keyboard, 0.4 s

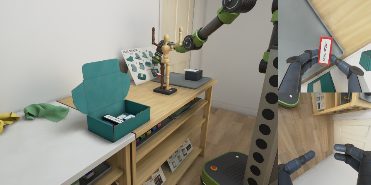R 1047 338 1499, -41 79 45, -63 -60 49, 42, tips 0 -30 129, 12 29 131, -12 29 130. L 160 373 1582, 12 98 -13, -98 9 -19, 25, tips 0 20 145, 12 -21 147, -12 -21 147. Base. Camera 436, 0 32 95, 100 1 0

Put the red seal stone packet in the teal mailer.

R> x1 L> d30 r51 w3 i2 e2 l11 x15
